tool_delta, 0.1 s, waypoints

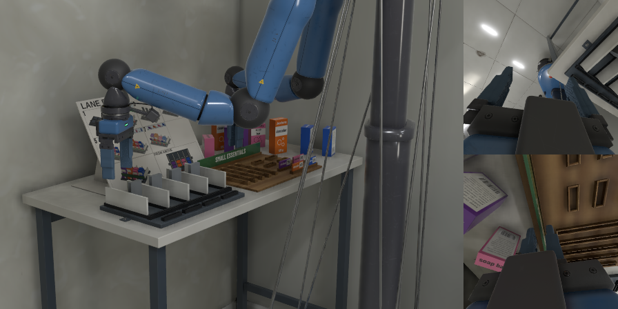R 15 573 2373, 0 100 1, 78 1 -63, 20. L -269 464 1663, 0 100 0, 26 0 97, 94. Base. Camera 640, 0 25 97, 100 0 0

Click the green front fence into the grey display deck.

R498501528500500500500 L499500500 B500500500
